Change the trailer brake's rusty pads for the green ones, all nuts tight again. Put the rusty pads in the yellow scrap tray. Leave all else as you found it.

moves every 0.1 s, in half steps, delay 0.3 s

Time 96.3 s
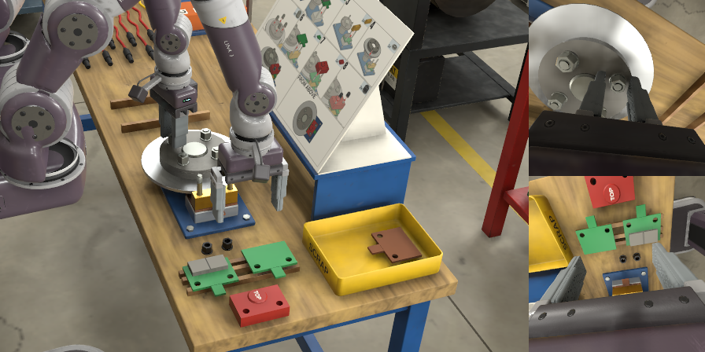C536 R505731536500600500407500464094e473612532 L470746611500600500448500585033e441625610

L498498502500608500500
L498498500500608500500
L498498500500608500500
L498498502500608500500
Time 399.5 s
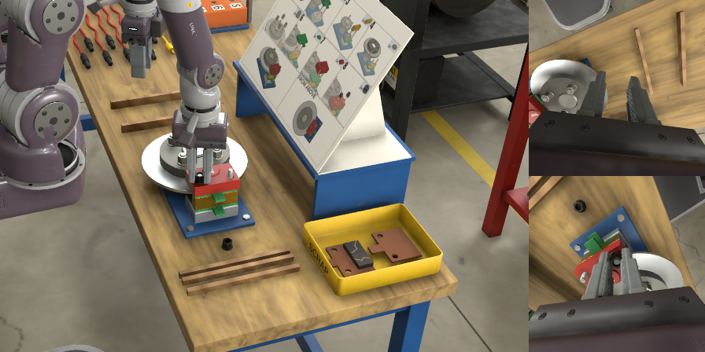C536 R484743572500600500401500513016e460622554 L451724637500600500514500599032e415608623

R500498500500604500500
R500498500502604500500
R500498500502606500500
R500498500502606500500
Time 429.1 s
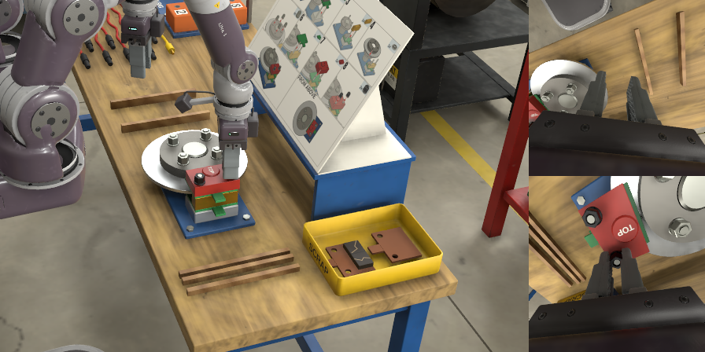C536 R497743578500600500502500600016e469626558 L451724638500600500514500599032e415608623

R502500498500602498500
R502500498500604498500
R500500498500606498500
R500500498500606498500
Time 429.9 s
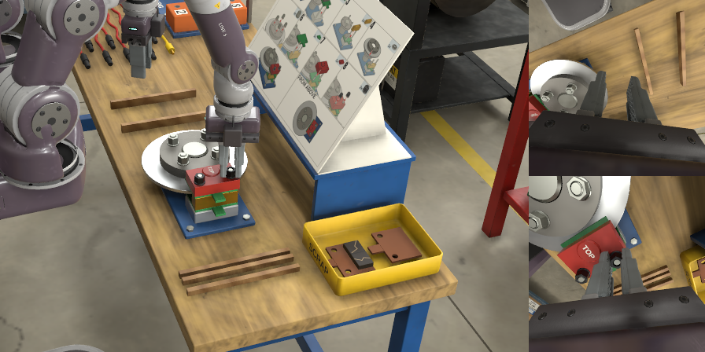C536 R498743578500600500600500493016e469626558 L451724638500600500514500599032e415608623

R498498498500510500500
R498498500500454500500
R498498500500410500500
R498498500500394500500
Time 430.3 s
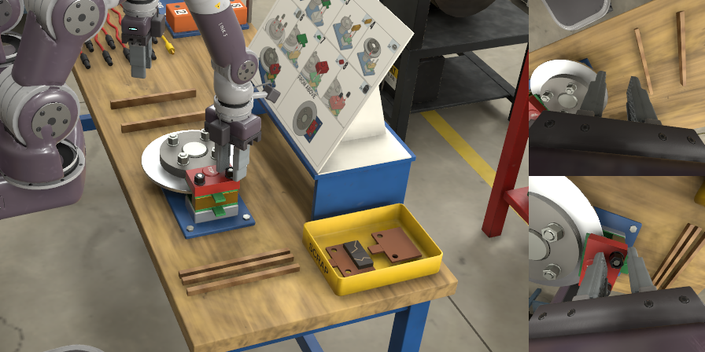C536 R498743578500600500575500434030e469626558 L451724638500600500514500599032e415608623

R498500498500392500500
R498500498500392500500
R498498500500392500500
R498498500500392500500
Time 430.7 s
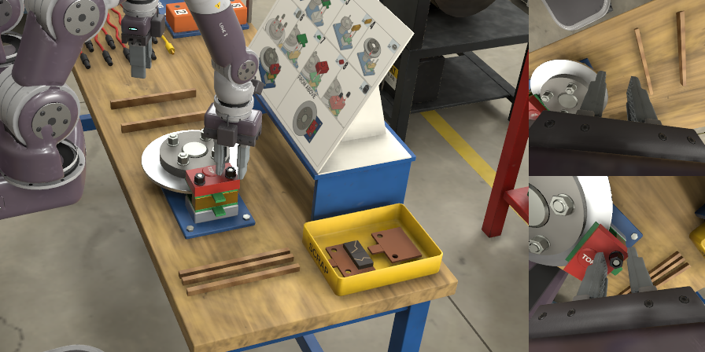C536 R498743578500600500599500484030e469626558 L451724637500600500514500599032e415608623

R498498500500392500500
R498498498500392500500
R498498498500392500500
R498500500500392500500
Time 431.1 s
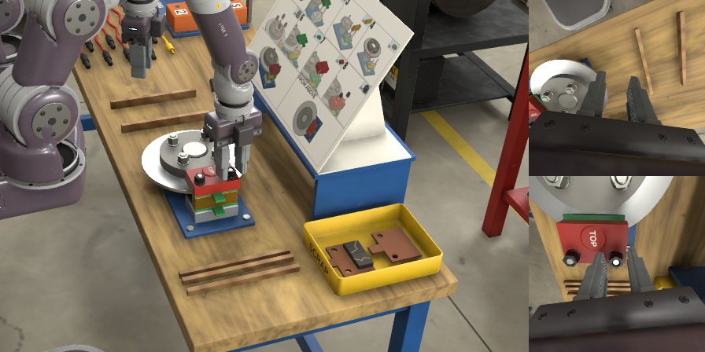C536 R498743578500600500578500563030e469626557 L451724637500600500514500599032e415608623

R498500500500392498500
R500498498498392498500
R500498498498392500500
R498498500500392500500
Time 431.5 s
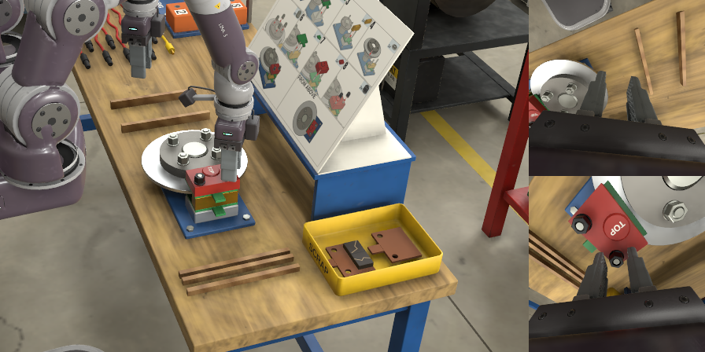C536 R498743578500600500506500600030e469626557 L451724637500600500514500599032e415608623

R498498500500392500500
R498498498498392500500
R498498498498392500500
R498498500500392500500
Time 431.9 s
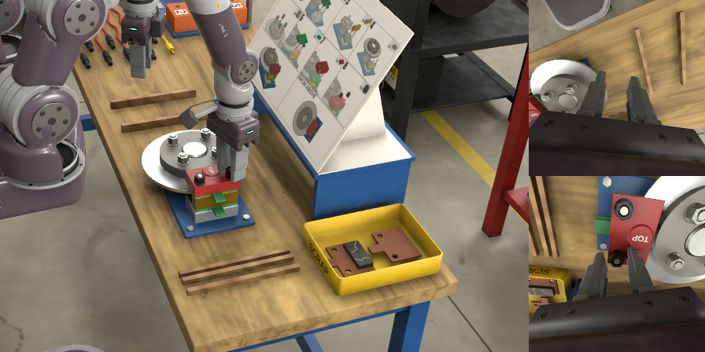C536 R498743578500600500430500571030e469626557 L451724637500600500514500599032e415608623

R498500500500392500500
R498500498500392498500
R498498500500392498500
R498498500500392500500
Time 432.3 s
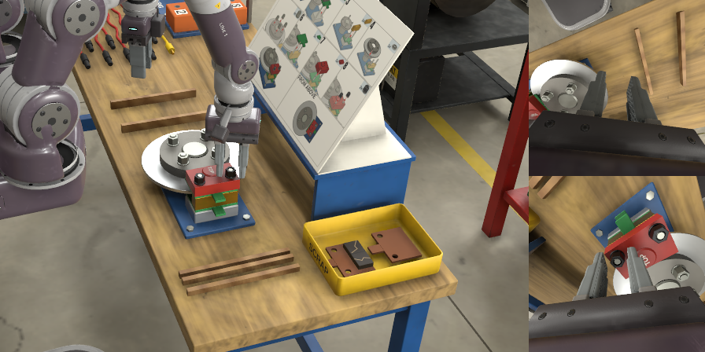C536 R498743578500600500400500496030e469626557 L451724637500600500514500599032e415608623

R498498500500396500500
R500498498500418500500
R500498498500444500470
R498498498500470498500
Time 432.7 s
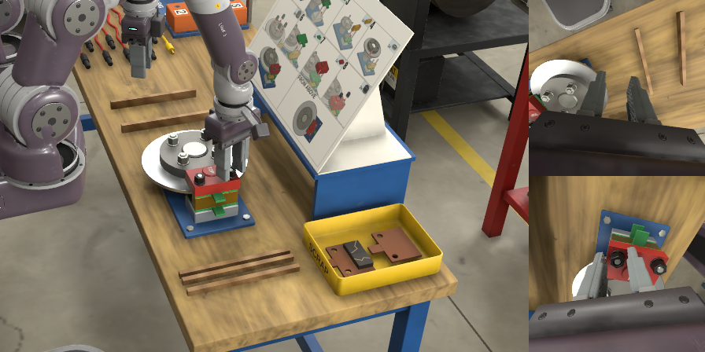C536 R498743578500600500436500423030e469626558 L451724637500600500514500599032e415608623

R498498500500488498500
hold
hold
hold
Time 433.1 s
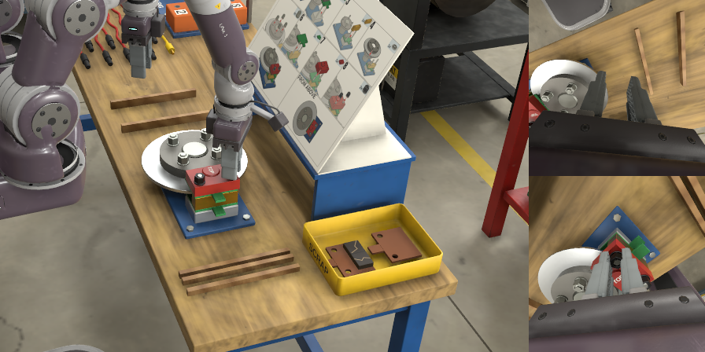C536 R498743578500600500476500403016e469626557 L451724637500600500514500599032e415608623

hold
R498498500500546500500
R498498500500590500500
R498498500500604500500
R498498500500604500500
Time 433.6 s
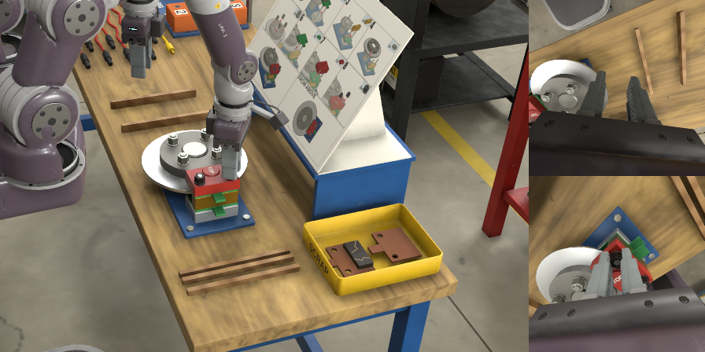C536 R498743578500600500475500403016e468626557 L451724637500600500514500599032e415608623

R498498502502606500500
R500498502502606500500
R500498502502604500500
R500498502502604500500
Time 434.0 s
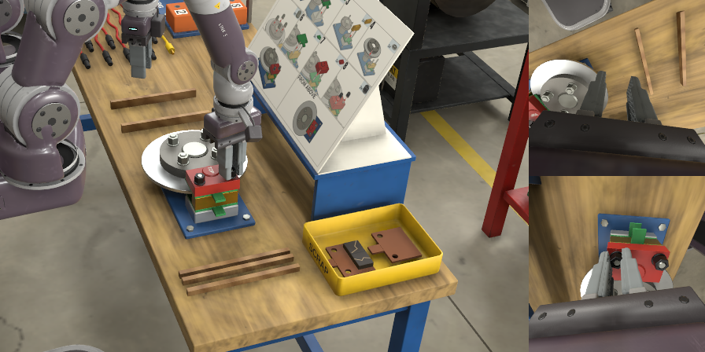C536 R498743578500600500413500450016e468626558 L451723637500600500514500599032e415608623

R500498502502604500500
R500498502502606500500
R502498502502604498500
R502498502502604498500
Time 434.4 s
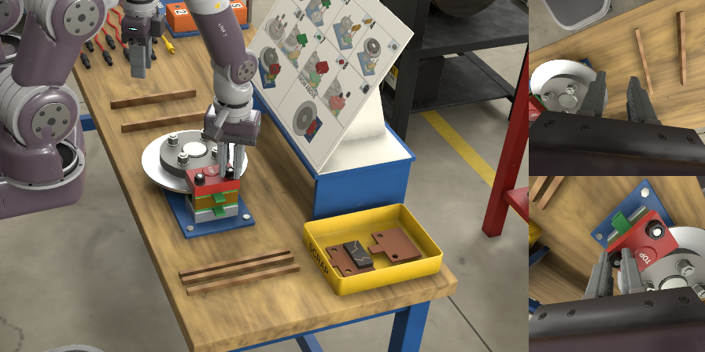C536 R498743578500600499404500528016e469626558 L451723637500600500514500599032e415608623

R502498502502604498500
R502498500502606498500
R502498500502606498500
R502498500502604498500
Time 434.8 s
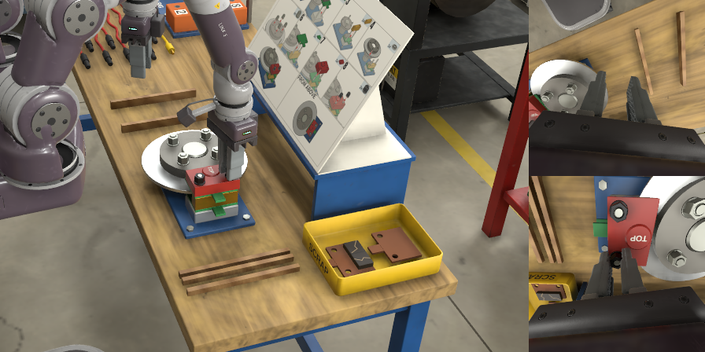C536 R497743578500600499454501589016e469626558 L451723637500600500514500599032e415608623

R502498500502604498500
R502498500502604498500
R502498500502604498500
R502498498500606498500
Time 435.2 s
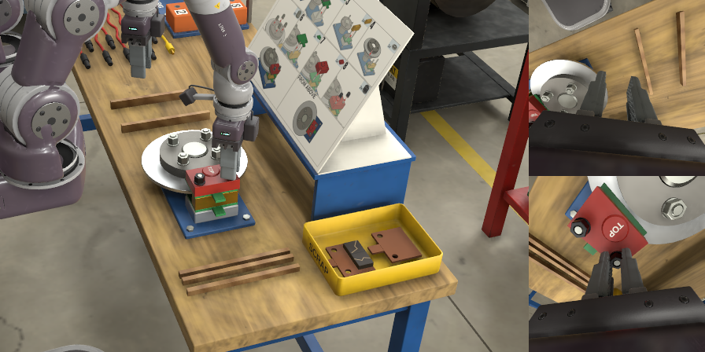C536 R497743578500600500532501595016e469626558 L451724638500600500514500599032e415608623

R502498498500606498500
R502498498500604498500
R500498498500606498500
R500498498500604498500
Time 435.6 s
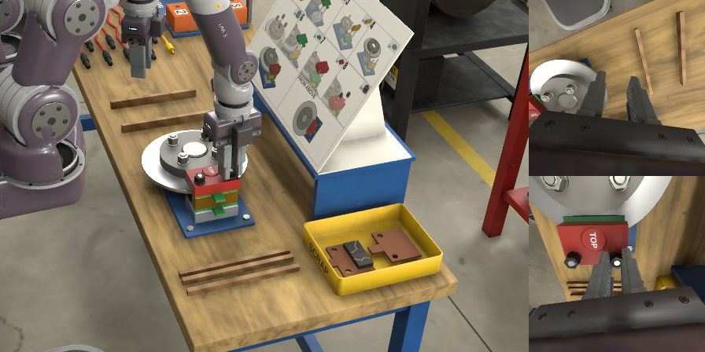C536 R498743578500600500590501543016e469626558 L451724638500600500514500599032e415608623

R500498498500604498500
R500498498500596498514
R500498498500558498500
R498498498500510498500
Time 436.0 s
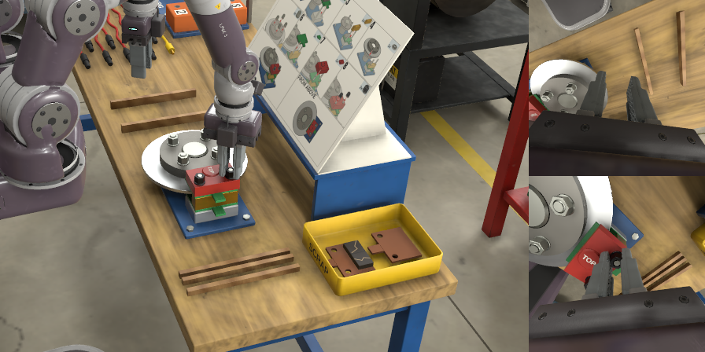C536 R498743578500600500593500464016e469626558 L451724638500600500514500599032e415608623

R498500498500454500500
R498500500500414500500
R498498500500398500500
R498498500500394500500
